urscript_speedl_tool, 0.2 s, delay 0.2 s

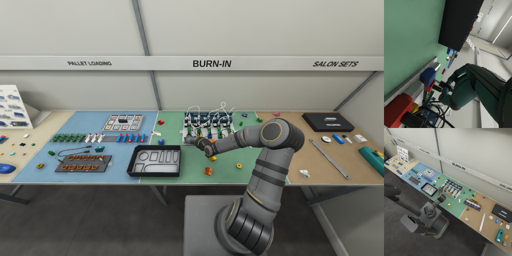R -8 635 502, -1 47 88, -100 -2 0, 1, tips 16 29 90, 16 47 91, 5 38 53. Base. Head 0 48. Camera 698, 0 74 67, 100 0 0

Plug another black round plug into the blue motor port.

speedl(in_tool([0.015, 0.003, 0.007, 0.00, 0.00, 0.00]), a=5)
rq_move(255)
set_thumb([0.000, 0.000, 0.000])
set_index([0.000, 0.000, 0.000])
set_middle([0.000, 0.000, 0.000])
set_base([0.000, 0.000, 0.00])
set_head([0.00, 0.00])
